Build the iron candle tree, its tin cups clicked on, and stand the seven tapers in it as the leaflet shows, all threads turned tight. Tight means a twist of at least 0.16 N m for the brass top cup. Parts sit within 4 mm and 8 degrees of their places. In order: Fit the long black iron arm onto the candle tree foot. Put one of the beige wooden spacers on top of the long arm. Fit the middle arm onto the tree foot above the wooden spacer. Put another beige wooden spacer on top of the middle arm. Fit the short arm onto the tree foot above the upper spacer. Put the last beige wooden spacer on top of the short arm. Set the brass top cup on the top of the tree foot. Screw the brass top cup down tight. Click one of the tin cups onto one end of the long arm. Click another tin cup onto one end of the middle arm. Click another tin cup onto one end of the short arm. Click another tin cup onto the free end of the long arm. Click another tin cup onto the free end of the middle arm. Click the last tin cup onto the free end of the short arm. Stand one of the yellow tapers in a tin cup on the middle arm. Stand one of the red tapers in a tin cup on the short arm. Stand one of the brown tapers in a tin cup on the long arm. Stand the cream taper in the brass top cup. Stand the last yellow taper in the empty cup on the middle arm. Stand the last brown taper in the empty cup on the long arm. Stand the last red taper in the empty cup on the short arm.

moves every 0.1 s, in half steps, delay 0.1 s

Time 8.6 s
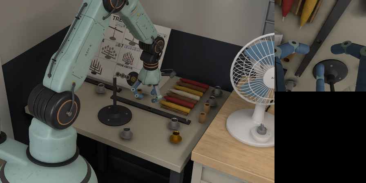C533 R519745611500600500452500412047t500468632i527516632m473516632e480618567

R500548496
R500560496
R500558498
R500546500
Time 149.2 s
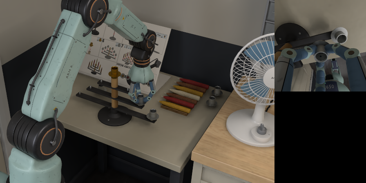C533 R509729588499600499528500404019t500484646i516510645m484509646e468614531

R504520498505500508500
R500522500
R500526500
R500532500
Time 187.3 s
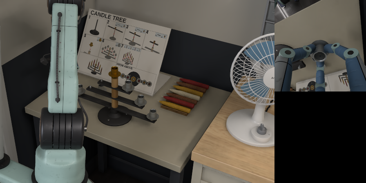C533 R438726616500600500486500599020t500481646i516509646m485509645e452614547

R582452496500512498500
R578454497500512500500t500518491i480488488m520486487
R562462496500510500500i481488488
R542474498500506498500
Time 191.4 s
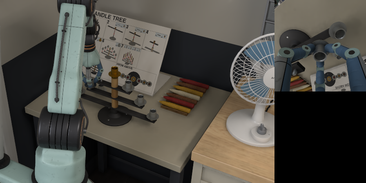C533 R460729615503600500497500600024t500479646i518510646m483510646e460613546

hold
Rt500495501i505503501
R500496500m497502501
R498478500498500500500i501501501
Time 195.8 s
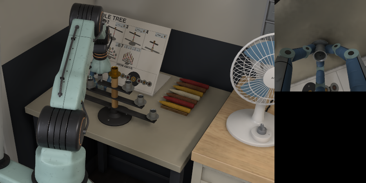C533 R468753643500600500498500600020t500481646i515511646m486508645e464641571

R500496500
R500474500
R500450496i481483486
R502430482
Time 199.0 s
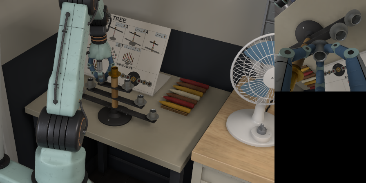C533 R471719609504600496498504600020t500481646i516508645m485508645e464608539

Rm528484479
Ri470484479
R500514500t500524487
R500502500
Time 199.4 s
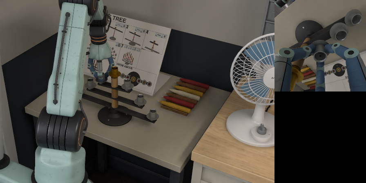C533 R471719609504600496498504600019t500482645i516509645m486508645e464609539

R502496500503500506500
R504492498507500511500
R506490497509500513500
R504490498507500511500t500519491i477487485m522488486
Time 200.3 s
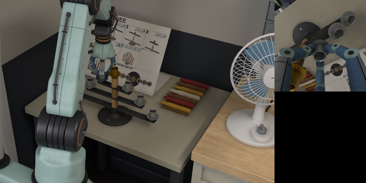C533 R472717609495600501498499600020t500481646i516509645m485508645e465607535

R498502500498498496500
R496504500495496492500t500519490i477486485m522488486
R496504500495496494500t500506497i492495496m508495496
Rt500499500i501500500m499500500
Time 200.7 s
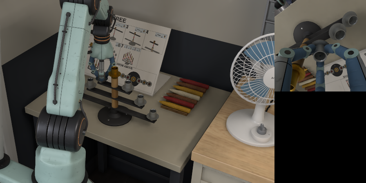C533 R472717609498600498496501600020t500481645i516509645m486508645e465607536

Rt500497500i503501500m497501500
Rt500495500i504502500m496503500
Rt500491500i508505500m491506500
Rt500492501i509505501m491506501
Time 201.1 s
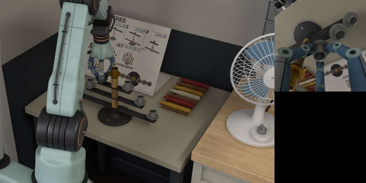C533 R472717609499600498495502600027t500477646i519511646m482510645e465607537

Rt500495501i506504501m493504501
R500496500
R500474500
R502450504t500496500i504502500m496502501
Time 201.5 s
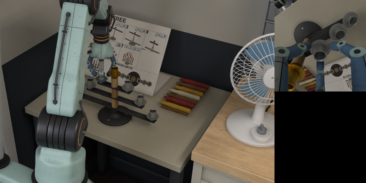C533 R472716609499600498495502600043t500470647i526515647m475515646e465607537

R508440523502508502500
R519442548502516504500
R540470565504522504500m498501500
R563498568506526501500
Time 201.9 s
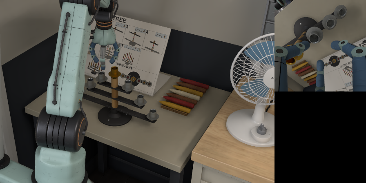C533 R475704616497600500503500600051t500467647i529517647m471517647e465607536

R579520553506524499500
R589534532506520497500
R593542511506518497500
R594546499506516497500
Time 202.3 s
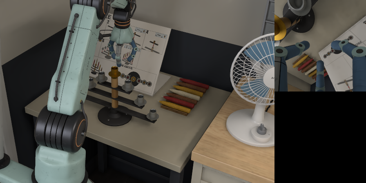C533 R493710626497600504520497598052t500467647i530517647m471517647e471614545

R594552491506514495500
R589554486506514495500
R586556480504514496500
R586556478504514496500
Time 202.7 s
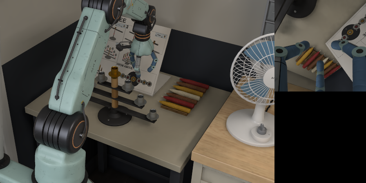C533 R513721624500600508531493595052t500466647i530517647m471517647e479619547

R586556478506516495500
R586556478506514495500
R584554478504512496500
R577548481504512496500
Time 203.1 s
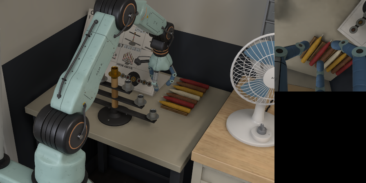C533 R529732619503599510540489591052t500466647i530517647m471517647e488624549

R561540484504510496500
R543526488504508496500
R522514494
R506504499
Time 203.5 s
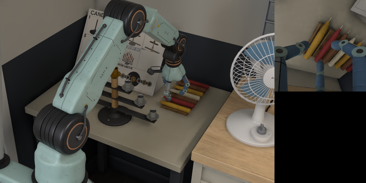C533 R544741615506599513547486587052t500466647i530517647m471517647e495630550

R500500500
hold
R500502500
R498522500
R498546500500502500500
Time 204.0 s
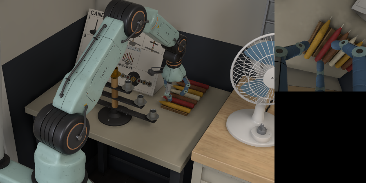C533 R544741615507599513547486587052t500466647i530517647m471517647e496630550

R498556500
R500554500
R500544500
R500532500
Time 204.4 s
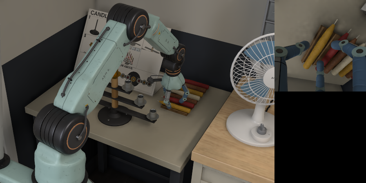C533 R544752615507599513548486587052t500466647i530517647m471517647e498635553

R500516500
Rt500505500i496498500m504498500
R500508500
Rt500505500
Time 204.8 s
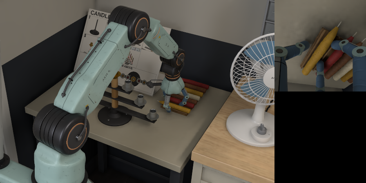C533 R544755615507599513547485587051t500467647i530517646m471517646e499637554

Rt500505500i496498500m504498500
Rt500505500i496498500m504498500
Rt500505500
Rt500505500i497498501m503498501
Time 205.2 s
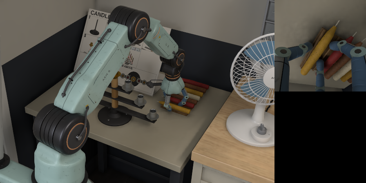C533 R544755616507599513547485587041t500474647i526515646m474515646e499637554

Rt500501500i497499501m503498501
Rt500499500i497498501m503498501
Ri496498500m504498500
Ri495497500m505497500
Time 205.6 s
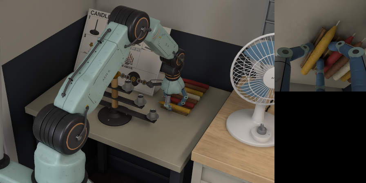C533 R544755615507599513547485587037t500475647i524513647m476514647e499637554

hold
Ri496498500m504497500
Ri495497500m504497500
Ri499500500
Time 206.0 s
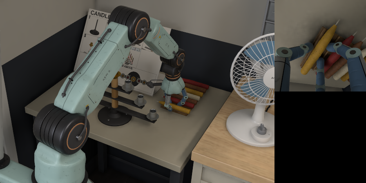C533 R544756615508599513547485587031t500475647i519512647m480512647e499637554

Rm504498500
Rm505498500
Rm505497500
Rm505497500
Rm506496499
Rm507496499
hold
Rm507496499
Rm508495499
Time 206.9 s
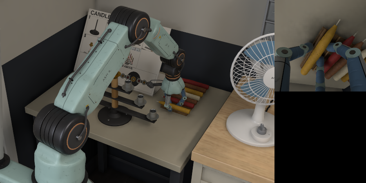C533 R544756615508599513547485587029t500474647i520511647m483510648e499637554

Rm508495498
Rm509495498
Rm509494498
hold
Rm510494498
Rm510494497
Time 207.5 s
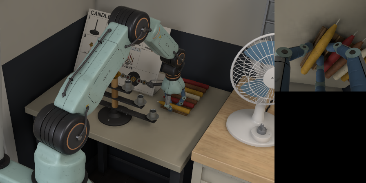C533 R544755615508599513547485587028t500474647i520511647m485509649e499637554

Rm510493498
Rt500504499i496498499m507494496
Rt500508497i491495496m510492493
Rt500512495i486492493m512490490
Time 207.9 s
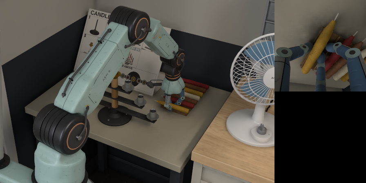C533 R544756615508599513547485587021t500475647i519511647m494506648e499637554

Rm510492492
Rt500506498i495497498m505496497
Rt500504499i495498498m505499498
Rt500504499i494497498m506498498
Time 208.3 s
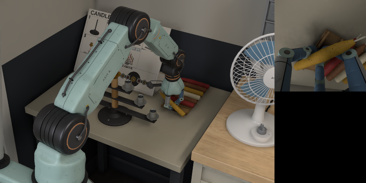C533 R544756615507599513547486587004t500483644i510506643m500498641e499638555

Rt500506498i493496496m507498496
Rm506498496
Rt500500499i499500499m498503500
Rt500490502i511507502m482512504
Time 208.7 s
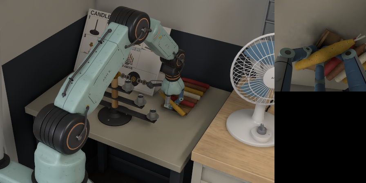C533 R544756615507599513547486587004t500484644i510505643m501498642e499637554

Rt500483502i518511503m472518504
Rt500483502i518510503m473517504
Rt500490501i512507502m481511502
Rm489506501
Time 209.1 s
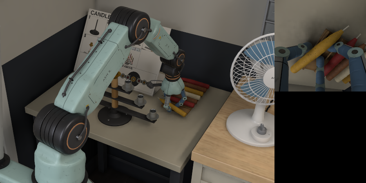C533 R544756615507599513547486587038t500470646i524514646m480512646e499637554

Rt500497501m496502500
Rm499501500
hold
hold
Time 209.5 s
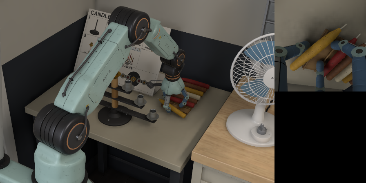C533 R544756615507599513547486587051t500467646i529517647m470517646e499637554

R500500498502506504500t500501500i497498499m503499499
R498498496503514506500t500505499i493496498m507496498
R498498496505516508500t500509498i489493497m511493497
R500496496505516508500i491495497
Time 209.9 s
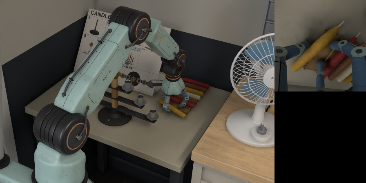C533 R543756615505599513552486584047t500468646i527515646m472516646e499637554

R500496496505516508500t500509498i490494497m510494497
R498496496505516508500t500505499i495497499m505497499
R497496494505516508500t500507499i492496498m507496498
R498496496505514508500t500505498
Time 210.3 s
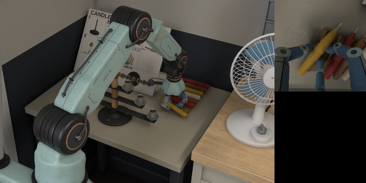C533 R543755614501599516563486577024t500477644i516509643m483509643e500636553

R498498498502508504500t500507498i494496498m506496498
Rt500507498i497496499m504497499
Rt500504500i500498501m501499501
Rt500502500i502499501m498500501
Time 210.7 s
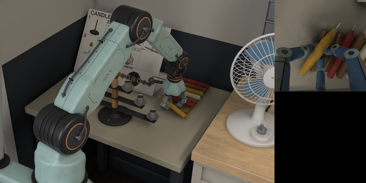C533 R542755614500598518568487572018t500479644i512509643m487509643e500635552

hold
Rt500506498i497496498m503497498
Rt500508497i494495497m505495497
Rt500509497i493494497m507494497
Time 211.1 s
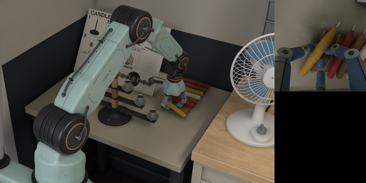C533 R542755614500598518568487572020t500479645i513509644m486510643e500635552

Rt500509497
Rt500509497i495495497
Rt500510496i495495497m505495497
R500498500
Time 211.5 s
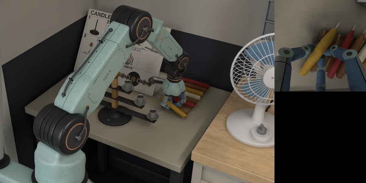C533 R542755614500598518568487572014t500480645i509508643m490508643e500635552

R500482500
R500466500t500504499i497497499m503497499
R500460498
R500464498t500499502i501501502m499500502
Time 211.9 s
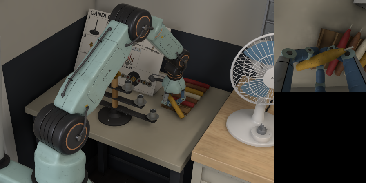C533 R542751614500598518568487572001t500489642i506504641m493504641e499633551

R500478500t500496503i503503503m497502503
Rt500497502i503502502
Rt500499501i501501501m499501501
Rt500501500
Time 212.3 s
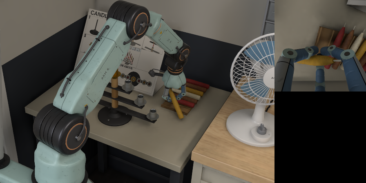C533 R542746614500598518568487572006t500487644i508505643m491505643e498631549

Rt500501502i501501503m499501503
R496504496496492500500
R489510491492482499500t500501502i500500503
R485514487488474497500t500504501i498498501m503498501
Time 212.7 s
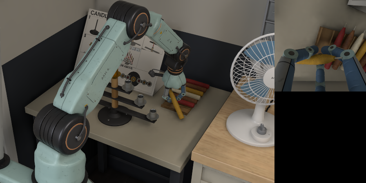C533 R542746613499599517566488574008t500487646i510506646m489506646e498631549

R481516486486470495500t500505500i496498500m504497500
R479518486486468495500t500506500i495497500m505497500
R481518486486470497500t500500499i495497500m505497500
R487514489488474497500t500502499i498499499m502498499
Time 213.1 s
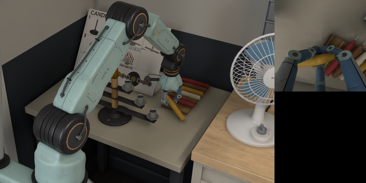C533 R538750610499600507549494587002t500491647i507504647m492505647e497632552

R491512495490482499500t500505497i495497496m506496496
R493516495494490499500t500508497i493496495m508496495
R495520494
R498520496
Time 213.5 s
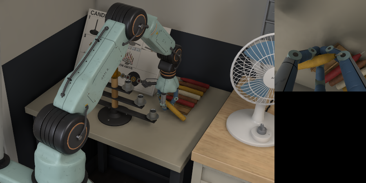C533 R536753608500600500535500594000t500492646i506503646m493504647e496634554

R498520498
R498512500t500499499i500500498m501500498
R500504500t500487500i511506500m490506500
Rt500479500i518510500m482510500
